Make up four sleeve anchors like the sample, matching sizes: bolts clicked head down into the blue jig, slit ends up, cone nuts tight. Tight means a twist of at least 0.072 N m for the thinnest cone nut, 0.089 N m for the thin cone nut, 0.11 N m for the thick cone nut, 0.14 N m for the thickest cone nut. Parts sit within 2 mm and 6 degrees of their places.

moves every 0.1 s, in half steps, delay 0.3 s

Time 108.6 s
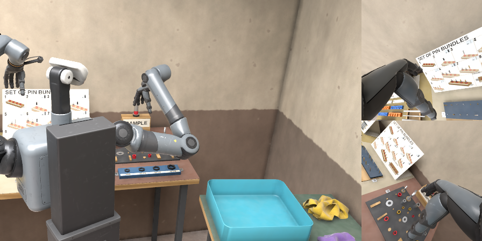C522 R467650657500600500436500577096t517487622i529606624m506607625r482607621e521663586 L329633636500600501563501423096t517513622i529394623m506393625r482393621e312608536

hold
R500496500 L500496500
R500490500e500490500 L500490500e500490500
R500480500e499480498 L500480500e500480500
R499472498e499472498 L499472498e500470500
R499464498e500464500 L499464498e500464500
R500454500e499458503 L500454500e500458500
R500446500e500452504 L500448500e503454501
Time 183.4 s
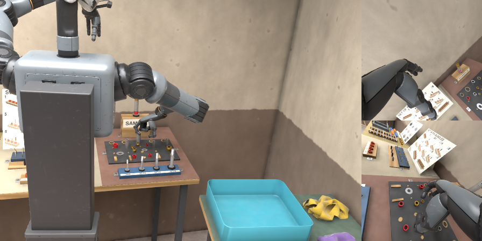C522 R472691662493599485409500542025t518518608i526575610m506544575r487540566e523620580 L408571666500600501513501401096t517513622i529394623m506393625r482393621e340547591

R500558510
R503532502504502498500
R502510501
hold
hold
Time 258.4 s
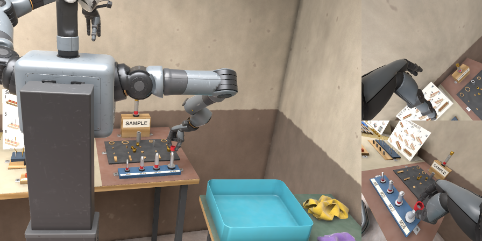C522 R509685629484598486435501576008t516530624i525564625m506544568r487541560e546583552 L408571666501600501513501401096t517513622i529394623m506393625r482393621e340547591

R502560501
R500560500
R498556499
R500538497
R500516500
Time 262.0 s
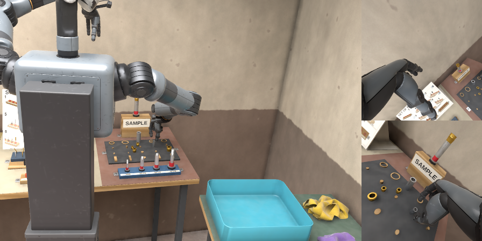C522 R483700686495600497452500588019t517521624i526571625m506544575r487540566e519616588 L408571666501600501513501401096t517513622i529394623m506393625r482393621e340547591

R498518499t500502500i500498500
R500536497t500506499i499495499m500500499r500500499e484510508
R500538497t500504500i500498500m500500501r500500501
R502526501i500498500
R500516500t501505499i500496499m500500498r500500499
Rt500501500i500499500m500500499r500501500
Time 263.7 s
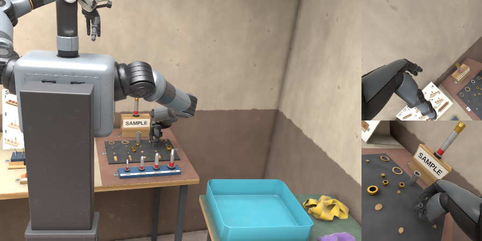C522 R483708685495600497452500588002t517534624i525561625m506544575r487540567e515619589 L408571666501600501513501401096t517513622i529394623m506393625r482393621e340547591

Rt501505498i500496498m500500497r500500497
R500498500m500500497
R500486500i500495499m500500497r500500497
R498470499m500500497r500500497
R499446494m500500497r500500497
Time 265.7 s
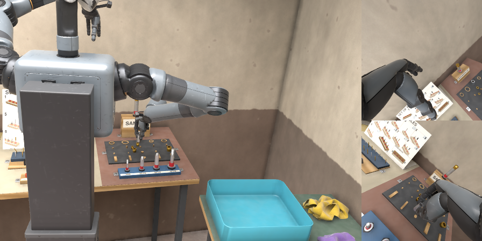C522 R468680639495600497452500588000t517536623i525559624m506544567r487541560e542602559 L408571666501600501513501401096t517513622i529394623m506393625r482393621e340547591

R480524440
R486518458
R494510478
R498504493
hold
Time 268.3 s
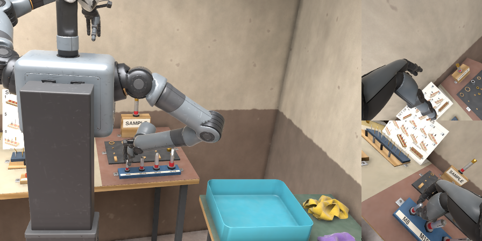C522 R459702614493600498452498588000t517536623i525559624m506544567r487541560e538620541 L408571666501600501513501401096t517513622i529394623m506393625r482393621e340547591

Rt501502500i500498500
R498502499t500499500i500499500
R500500500i500501500
Rt500498500i500502500
R500498500t500498500i500503500
R500498500t500497500i500503500e504494508
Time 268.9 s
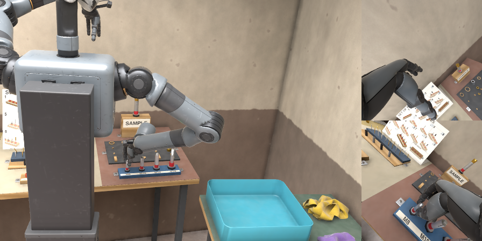C522 R458702614493600498452498588001t517534624i525560625m506544567r487541560e538620541 L408571666501600501513501401096t517513622i529394623m506393625r482393621e340547591

R506496509t500490500i501509500m500500503r500499503e505490514
R509494524t500489500i501509500m500500505r500499504
R511492546m500500506r500499505
R508490566m500500505r500500504
R507488585
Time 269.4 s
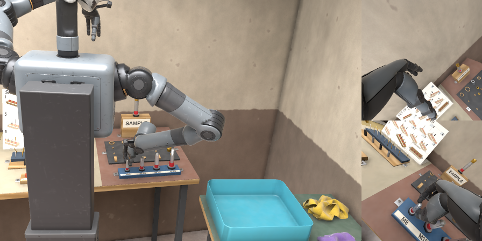C522 R459701615493600498452498588011t516528624i525567625m506544568r487541561e538619542 L408571666501600501513501401096t517513622i529394623m506393625r482393621e340547591

R506486596498500499500
R504488600m500500501r500500501
R504488600
R502488598
R502488598500500500500
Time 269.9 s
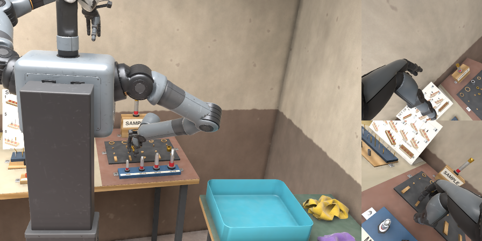C522 R461698636493600497452499588019t516522623i526571625m506544574r487540566e537617556 L408571666501600501513501401096t517513622i529394623m506393625r482393621e340547591

R501490600
R501490600
R499490599
R499492599500500500500
R499492596
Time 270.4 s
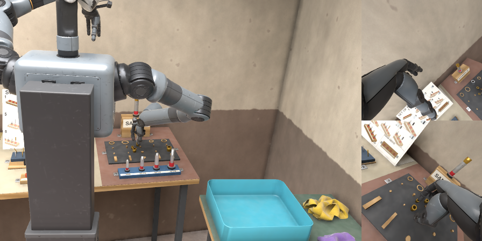C522 R462696664493600497452499588020t516521623i526571625m506544575r487540567e529616576 L408571666500600501513501401096t517513622i529394623m506393625r482393621e340547591

R499492589
R499496572
R499498552
R500498527
R501498508500502500500
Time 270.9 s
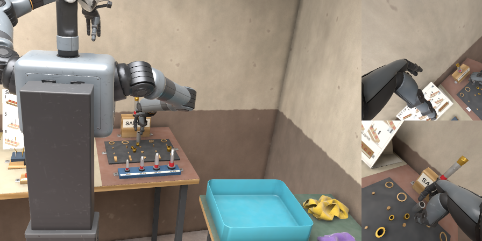C522 R462694689492600496451500587020t516521623i526571625m506544575r487540567e514614593 L408571666500600501513501401096t517513622i529394623m506393625r482393621e340547591

hold
hold
hold
hold
R498518499
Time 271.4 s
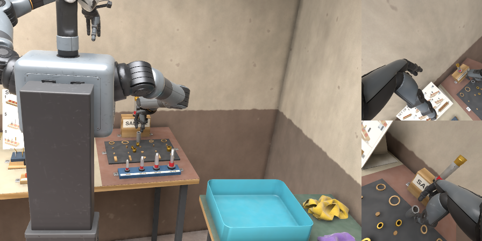C522 R462694695492600496452500588020t516521623i526571625m506544575r487540567e508614598 L408571666501600501513501401096t517513622i529394623m506393625r482393621e340547591

R498536499
R500538500
R500528500
R501514498
hold
R500500500501500498500
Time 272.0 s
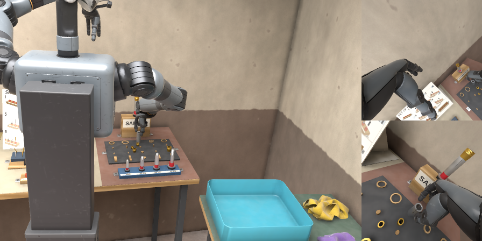C522 R461700695492600496452500588020t516521623i526571625m506544575r487540567e505617598 L408571666501600501513501401096t517513622i529394623m506393625r482393621e340547591

R500500500
hold
Rt501503500i500498500
Rt501505500i500496500
Rt500505500
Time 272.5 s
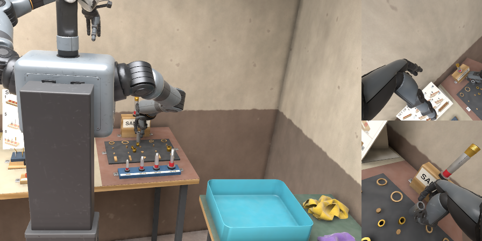C522 R461702694493600497452500588020t516521623i526571625m506544575r487540567e504618598 L408571666501600501513501401096t517513622i529394623m506393625r482393621e340547591

Rt500504500i500496500
Rt500504500i500496500
Ri500496500
Rt500504500i500496500
Rt500501500i500499500
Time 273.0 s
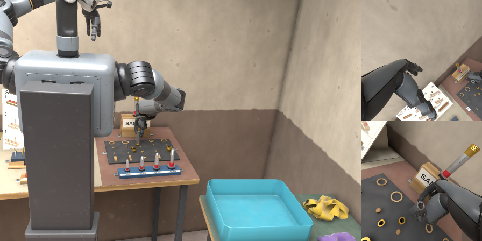C522 R461702694493600497452500588012t517527623i525567625m506544575r487540567e504618598 L408571666501600501513501401096t517513622i529394623m506393625r482393621e340547591

Rt501505499i500495499m500500498r500500498
Rt501508498i500493498m500500497r500500497
R500498500e502492504
R500486500t501509498i500492498m500500497r500500497
R500470500t501508498m500500497r500500497
R502448497m500500497
R506428492m500500497r500500497
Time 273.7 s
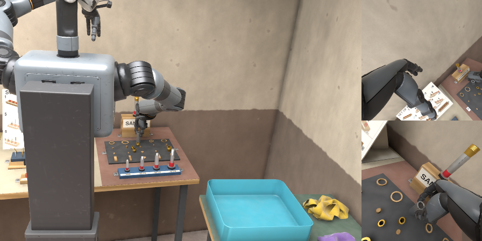C522 R462701694493600497452500588008t517529623i525564625m506544572r487540564e504617598 L408571666501600501513501401096t517513622i529394623m506393625r482393621e340547591

R514416481
R524414468m500500497r500500497
R534422453
R543432442i499491497m500500497r500501498e570446455
R550446432
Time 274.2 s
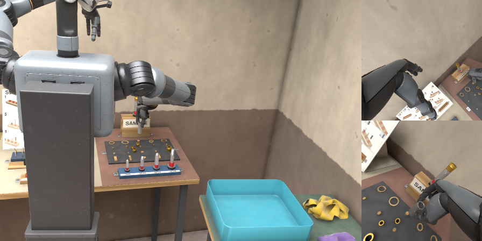C522 R464684692493600497452499588008t516530623i525564625m506544568r487540560e514610596 L408571666501600501513501401096t517513622i529394623m506393625r482393621e340547591

R555460426
R557472423t502508498i499492498m500501499r500501499
R560480422
R561490421
R559494420
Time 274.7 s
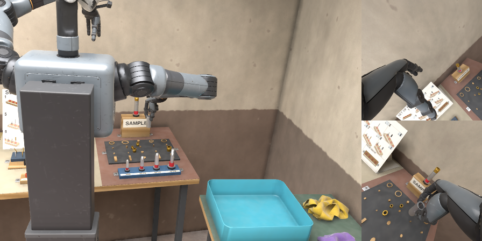C522 R477669675493600497452499588008t516529623i525563625m506544564r487541557e533596582 L408571666501600501513501401096t517513622i529394623m506393625r482393621e340547591

R561500418
R562506419
R562510419
R559512420
R555514426
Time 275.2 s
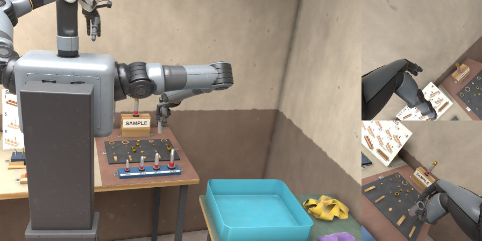C522 R493667653493600497452499588009t516529623i525564625m506545564r487542557e543579564 L408571666501600501513501401096t517513622i529394623m506393625r482393621e340547591

R548516436
R537516450
R526512465
R511506481
R502502494
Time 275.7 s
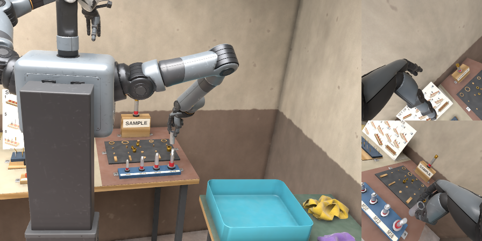C522 R508670633493600497452499588009t516529623i525564625m506545564r487542557e543563553 L408571666501600501513501401096t517513622i529394623m506393625r482393621e340547591

hold
hold
hold
hold
hold
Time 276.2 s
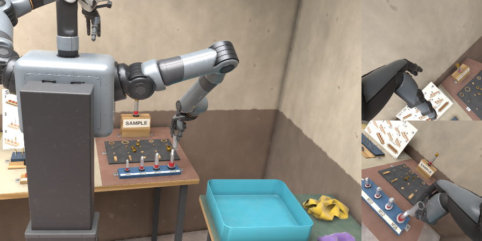C522 R511672630493600497452500588009t516529623i525564625m506545564r487542557e542560551 L408571666501600501513501401096t517513622i529394623m506393625r482393621e340547591

hold
hold
Re496496505
hold
hold
